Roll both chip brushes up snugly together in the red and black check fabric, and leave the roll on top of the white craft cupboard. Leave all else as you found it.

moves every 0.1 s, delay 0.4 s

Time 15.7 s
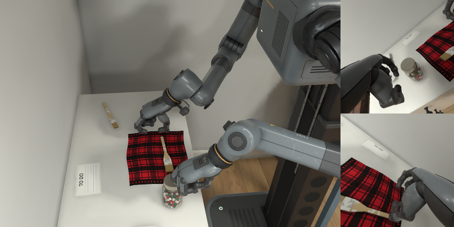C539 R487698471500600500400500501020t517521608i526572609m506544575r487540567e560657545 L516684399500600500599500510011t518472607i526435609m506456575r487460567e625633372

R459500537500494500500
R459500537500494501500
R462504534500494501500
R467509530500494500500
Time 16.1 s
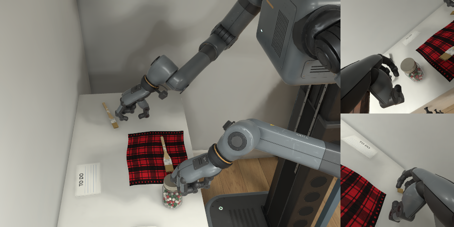C539 R469698487500600500400500492020t517521608i526572609m506544575r487540567e553651556 L516684399500600500599500510011t518472607i526435609m506456575r487460567e625633372

R473513524500495500500
R480514518500496500500
R488513512500497501500
R494509506500498501500
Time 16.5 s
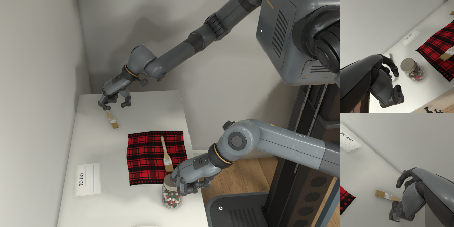C539 R452699503500600500402500482020t517521608i526572609m506544575r487540567e547644562 L515684399500600500599500510011t518472607i526435609m506456575r487460567e625633372

R498506502
R499502501500499500500
hold
hold
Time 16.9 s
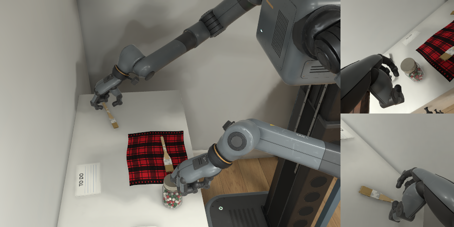C539 R444705510500600500403500477020t517521608i526572609m506544575r487540567e543641563 L515684399500600500599500510011t518472607i526435609m506456575r487460567e625633372

R501501499
R503507499
R504514498
R503516499500499500500
R501514499
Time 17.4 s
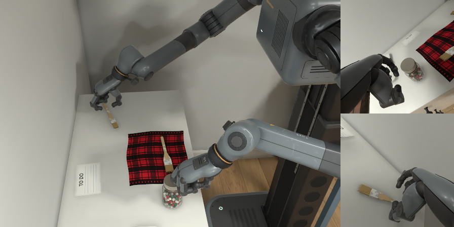C539 R444706510500600500403500476020t517521608i526572609m506544575r487540567e542641563 L515684399500600500599500510011t518472607i526435609m506456575r487460567e625633372

R500509500
R500506500
R500504500
R500504500
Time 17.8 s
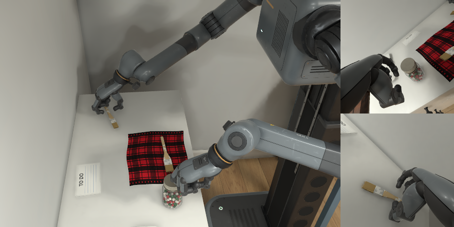C539 R445710510500600500403500475020t517521608i526572609m506544575r487540567e543643562 L516684399500600500599500510011t518472607i526435609m506456575r487460567e625633372

R500503500
R500503500
hold
hold
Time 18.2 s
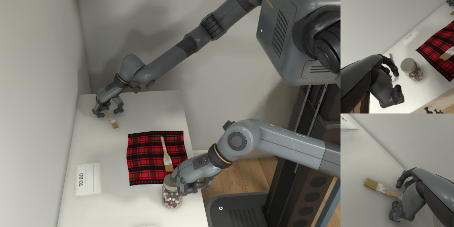C539 R445714510500600500403500475020t517521608i526572609m506544575r487540567e543644560 L515684399500600500599500510011t518472607i526435609m506456575r487460567e625633372

Rt500505500i500495500
R500501500
hold
Ri500495500
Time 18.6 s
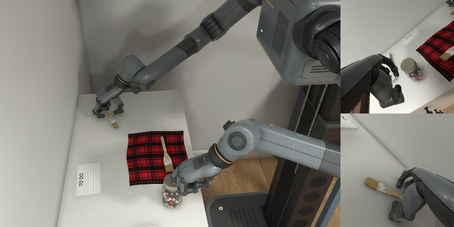C539 R445714510500600500403500475020t517521607i526572609m506544575r487540567e543644560 L516684399500600500599500510011t518472607i526435609m506456575r487460567e625633372

hold
Rt500502500i500495500
R500502500t500503500i500495500
hold
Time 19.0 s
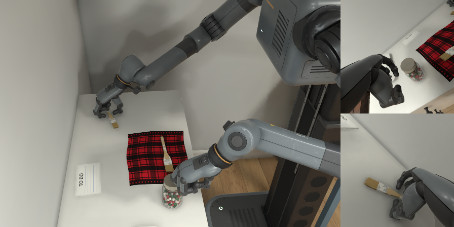C539 R445715510500600500403500475014t517525607i526567609m506544575r487540567e543644560 L516684399500600500599500510011t518472607i526435609m506456575r487460567e625633372

R500501500t500503500i500496500
Rt500503501i500496501
Rt500503501i500496501
Rt500499500i500500499
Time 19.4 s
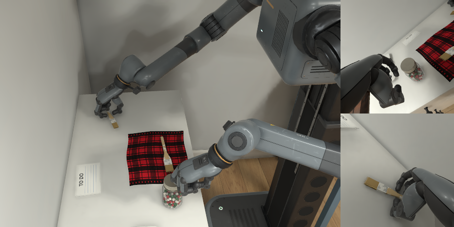C539 R445715510500600500403500475008t517528607i525561608m506544575r487540567e543644560 L516684399500600500599500510011t518472607i526435609m506456575r487460567e625633372

Rt500502499i500498498m500500498r500500498
Rt501504498i500496497m500500497r500500497
hold
Rt501506499i500494498m500500497r500500497
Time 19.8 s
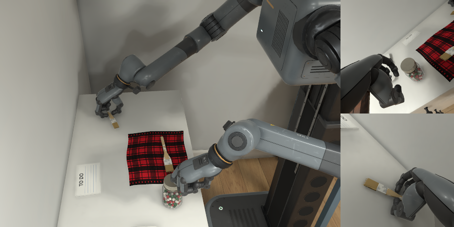C539 R445714509500600500403500475005t517530608i525558610m506544575r487540567e543644560 L516684399500600500599500510011t518472607i526435609m506456575r487460567e625633372

Rm500500497r500500497
Rm500500497
Rm500500497r500500497
R500500500m500500497
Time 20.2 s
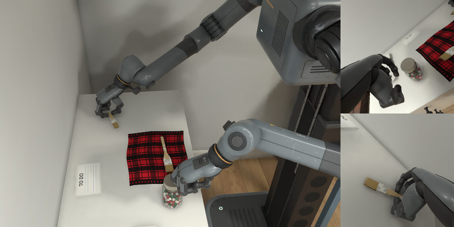C539 R445715510500600500403500475004t518530607i525558608m506544572r487540564e543644560 L516684399500600500599500510011t518472607i526435609m506456575r487460567e625633372

R500499500
R500496500m500500497r500501497
R501491499500501500500
R505485497500502500500
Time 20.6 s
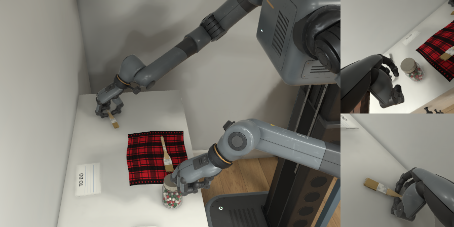C539 R445714509500600500403500475004t518531607i525557609m506544568r487541560e543644560 L516684399500600500599500510011t518472607i526435609m506456575r487460567e625633372

R510481493500503500500t501506498i500494497m500501498r500501499
R517480488500504500500
R525482482500506500500
R531487477500507500500
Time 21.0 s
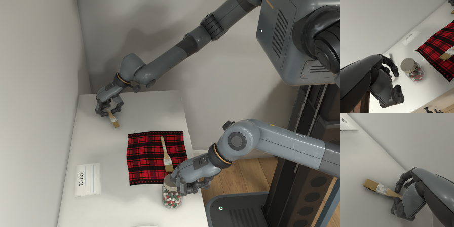C539 R445713509500600500403500475004t517531607i525557609m506544565r487541558e543644560 L515684399500600500599500510011t518472607i526435609m506456575r487460567e625633372

R537494472500507500500
R541498469500507500500
R543500468500507500500
R542501468500507500500e519512486
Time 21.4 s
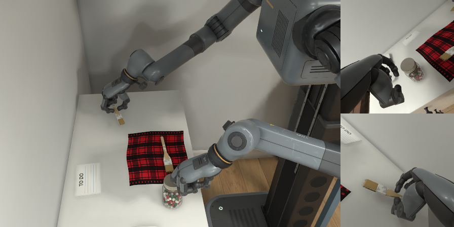C539 R454704503500600500401500483004t517531607i525557609m506545564r487542557e548645562 L515684399500600500599500510011t518472607i526435609m506456575r487460567e625633372

R543501468500507499500
R541501469500506499500
R541502469500506500500
R537503472500506500500
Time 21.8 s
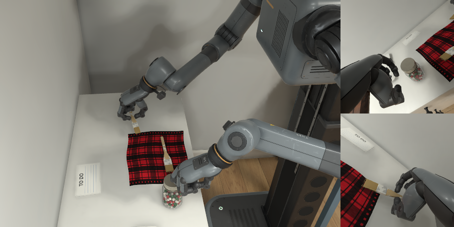C539 R472703490499600500400499494004t517531607i525557609m506545563r487542557e557652557 L516684399500600500599500510011t518472607i526435609m506456575r487460567e625633372

R531503477500506500500
R523504483500505499500
R514503489500503499500
R507503494
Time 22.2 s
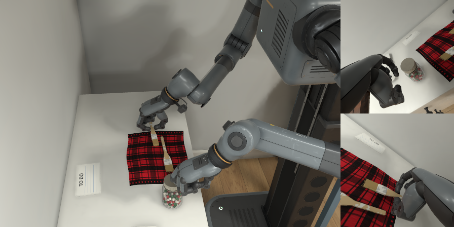C539 R489703476500600500400500503004t517531607i525557609m506545563r487542557e566657549 L515684399500600500599500510011t518472607i526435609m506456575r487460567e625633372

hold
R501500500500500500500
hold
hold
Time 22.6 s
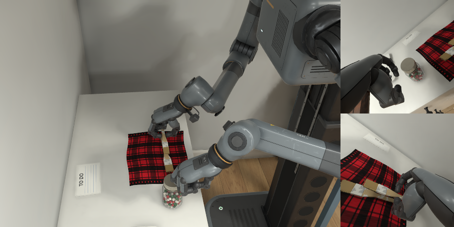C539 R498704469500600500400500510004t517531607i525557609m506545563r487542557e571659543 L516684399500600500599500510011t518472607i526435609m506456575r487460567e625633372

R501503495
R502506489e495501494
R503509482500499500500
R504512478
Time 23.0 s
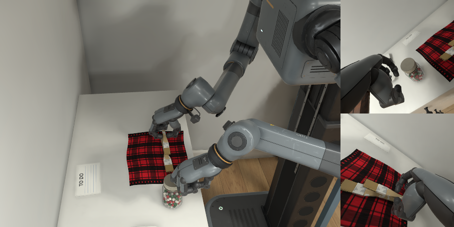C539 R498704469500600500400500510004t517531607i525557609m506545563r487542557e571659543 L516684399500600500599500510011t518472607i526435609m506456575r487460567e625633372

R504512481500499500500
R503511488500499500500
R501508494
R500505498
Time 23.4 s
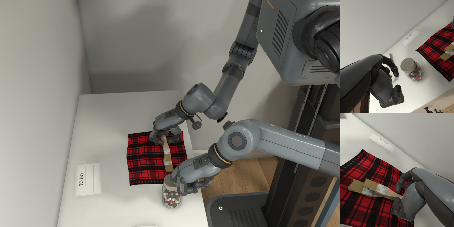C539 R499707463500600500400500509004t517531607i525557609m506545563r487542557e569660540 L515684399500600500599500510011t518472607i526435609m506456575r487460567e625633372

hold
hold
hold
Rt501503499i500497498
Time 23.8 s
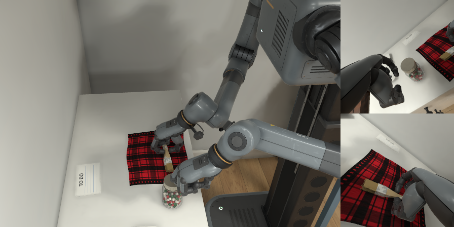C539 R500712459500600500400500508004t517531607i525557609m506545563r487542557e568660535 L516684399500600500599500510011t518472607i526435609m506456575r487460567e625633372

Rt500499500i500499500
Ri500501500
Rt500498500i500502500
Rt500498500i500503500
Rt500497500i500503500
Rt500492501i501509500m500499504r500499504
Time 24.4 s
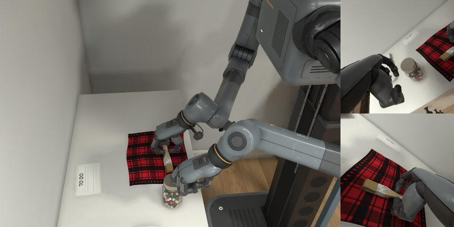C539 R500712459500600500400500508005t517530607i525558609m506545563r487542557e569660535 L516684399500600500599500510011t518472607i526435609m506456575r487460567e625633372

Rt501495500m500498507r500499505
Rt501498500m500498507r500499505
Rm500500506r500499506
Rt500501500m500501505r500499505
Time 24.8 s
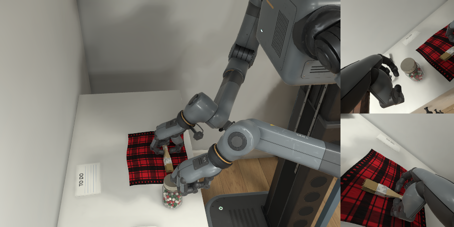C539 R500712459500600500400500508009t517528607i525560609m506545563r487542557e569660535 L516684399500600500599500510011t518472607i526435609m506456575r487460567e625633372

R500498500
R500495500m500500502
R501492501r500500501
R502490503500499500500 L500500503t500499500i500501500r500500499
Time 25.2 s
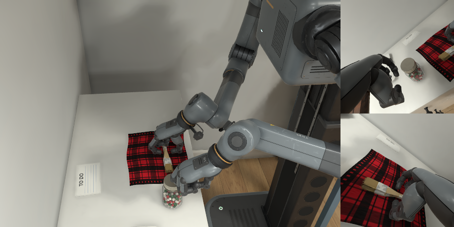C539 R500712459500600500400500508016t518523608i526568609m506543571r487541563e569660535 L516684399500600500599500510011t518472607i526435609m506456575r487460567e625633372

R503489506 L500500509t500496499i500504498m500500498r500500498
R506489511500498500500t500505500i500496500 L501500518t500499500i500501500m500499500r500500499
R509489517500497500500t500503499i500497499r500500499 L501501528t500496499i500503499m500500499r500500499
R511490523500496500500t500502500i500498500r500501500e508496527 L502503537t500501501i500499501m500500501r500500501
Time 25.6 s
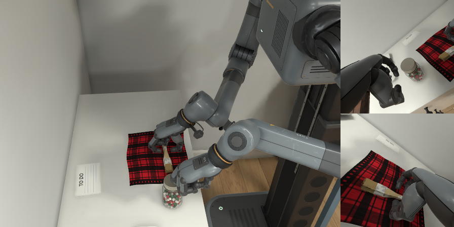C539 R500710459500600500400500508016t518524608i526568609m506544575r487540566e569660536 L515684399500600500599500510011t518472607i526435609m506456575r487460567e625633372

R513492529501494500500t500499500i500499500r500501500 L502505545
R515494531501494500500t500501499i500497499m500500499r500500499 L502509545
R515495531500494500500t500502500i500498500m500500501r500499500 L502515540
R514496528500495500500i500498499m500500499 L502519531
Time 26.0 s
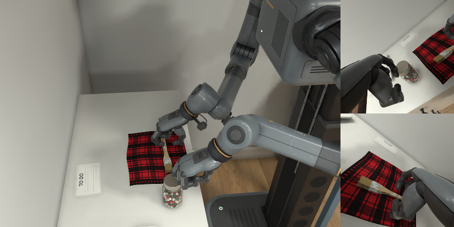C539 R503705463500600500400500505012t518526608i526566609m506544575r487540567e571660541 L516685406500600500599500510007t518470607i525437608m506456574r487460566e624637374

R512497523500495500500i500501501m500500501 L501521522501500499500
R508497517500497500500 L501519514e496505506
R505498512500498500500 L500515508
R503499506 L500509503
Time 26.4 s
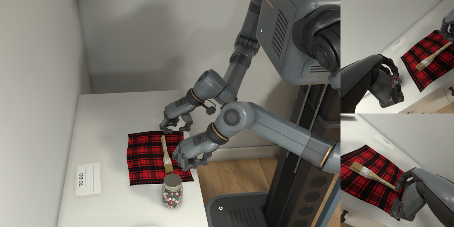C539 R509702476500600500400500496010t518527607i525564608m506544574r487540566e577656555 L517689425500600499599500510008t517471608i525436609m506456575r487460567e620645383

hold
hold
hold
R500505500 L500505499
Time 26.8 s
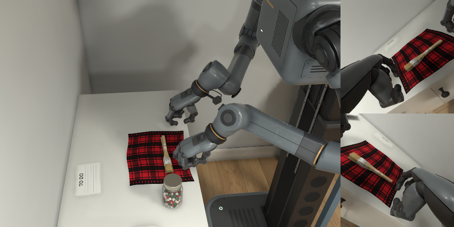C539 R513701484500600500400500491009t518528608i526564609m506544575r487540566e582652565 L517697432501600500599499510008t518471608i525436609m506456575r487460567e618648387

R499514500 L500514499500501501500
R499520500 L500521499
R500521499501500500500 L501523499
R500519499 L501520499
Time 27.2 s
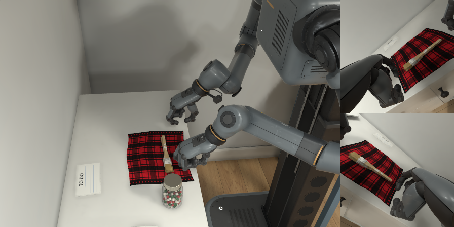C539 R513701484500600500400500491009t518528608i526564609m506544575r487540566e582652565 L517698432501600500599499510008t518471608i525436609m506456575r487460567e619648388

R499516500500500500500 L500516500
R499512500 L500511500500501500500
R500508500 L500507500
R500505500 L500505500
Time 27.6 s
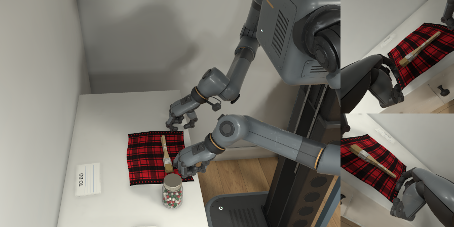C539 R513709484500600501400500491009t518528608i526564609m506544575r487540566e583652564 L518707432500600500600500509008t517471608i525436609m506456575r487460567e619648388

R500504500 L500504500
R501504501 L500504500
R501504501 L500504500
L499504500
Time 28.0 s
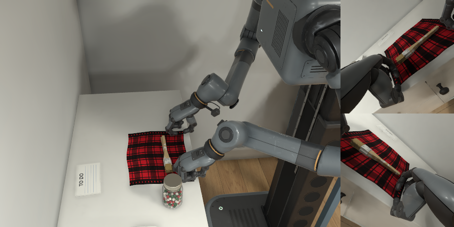C539 R513713484500600500400500491009t518528608i526564609m506544575r487540566e583653563 L518711431500600500600500509008t517471608i525436609m506456575r487460567e619649389

L499504500
Rt500504501i500496501 L500504500t500495500i500504500
hold
Ri500496501 Li500504501
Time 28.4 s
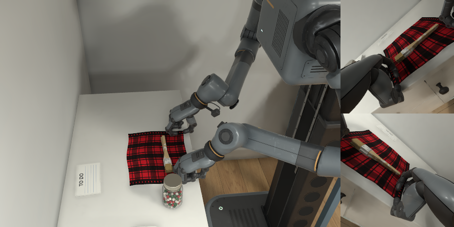C539 R513714484499600500400499491009t518529607i526564608m506544575r487540566e583653563 L518712432500600500600500509008t517471608i525436609m506456575r487460567e619649389

Ri500496500 Li500504501
Ri500496500 Li500504501
R500504501t500501501i500496501 L500504499t500498501i500504501
Rt500502501i500496501 Lt500497501i500504501
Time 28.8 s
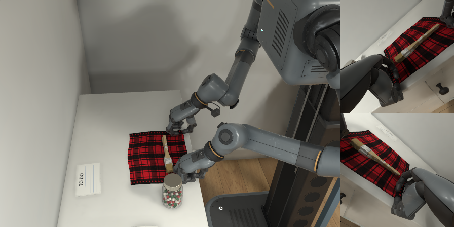C539 R513714484499600500400499491003t518532607i525560608m506544575r487540566e583653563 L518713432499600500600501509003t518467607i525440608m506456575r487460567e619649390

Rt500503501i500496501 Li500504501
Rt500504500i500498500 Lt500497500i500504500
Rt500501500 Lt500497500i500504500
R500504501t501503498i500496498m500500498r500501498 Lt500496500i500500501
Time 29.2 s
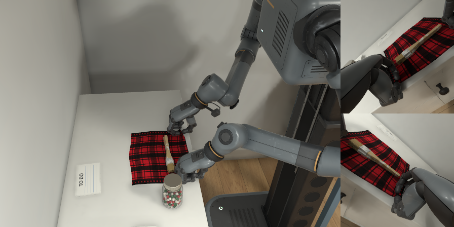C539 R513714484499600500400499491000t518534607i525556608m506544575r487540566e583653563 L517713432499600500600501509000t518466607i525445608m506456575r487460567e619649390

Rt501504498m500500497r500500497 Lt499500500i500501500
Ri500495498 L501504499t500497499i500503499m500500499r500500499
Rm500500497r500500497 Lt500496498i499504498m500500497r500500497
Rm500500497r500500497
R500503501t501503499m500500497 Lm500500497r500500497
Rm500500497r500500497 Lm500500497r500500497
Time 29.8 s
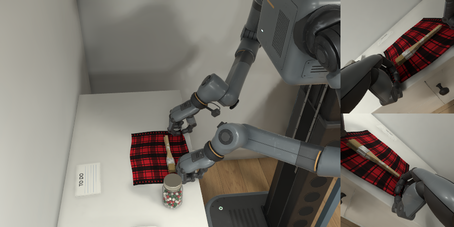C539 R513714484500600500400500491000t517534607i525554608m506544574r487540565e583653563 L517713432499600500600501509000t518464608i524448609m506456575r487460567e619649390

Rm500500497 Lm500500497r500500497
Rm500500497r500501497 Lm500500497r500500497
R499499501m500500497 L499500499m500500497r500500497
R497493500m500500497r500501498 L497494500m500500497
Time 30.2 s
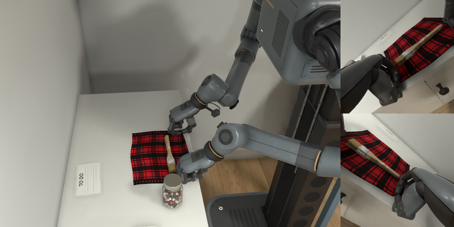C539 R513714484500600500400500491000t517536606i524552607m506544570r487540561e583653563 L517713432499600500600501509000t518464607i524449608m506456572r487460564e619649390

R492485498i500497499 L491484500m500500497r500499497
R486477497t501504499m500501498r500501499 L485474499t501495498i500504498m500500497
R480476497r500501499 L478474498
R475481497r500501499 L472480497m500499498r500499499
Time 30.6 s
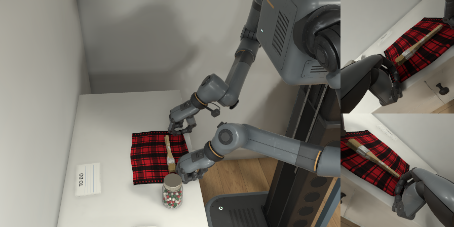C539 R513714484500600500400500491000t517536606i524552608m506544566r487541558e583653563 L517713432500600500600500509000t517464607i524449608m506456568r487460560e619649390

R472490497 L469490497
R471499497e478501493 L470500498r500499499
R474507497 L473508498
R479513498 L478514498
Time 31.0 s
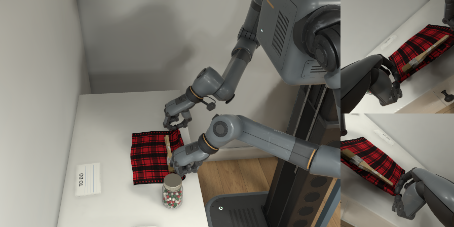C539 R507706483500600500400500491000t517536607i524552608m506545564r487542557e579654562 L511704431500600500600500509000t517464607i524449608m506456564r487459557e614651389

R485516499 L484518498
R490517499 L489519498
R494515500 L493516499e494501501
R497509500 L497510500e496501499
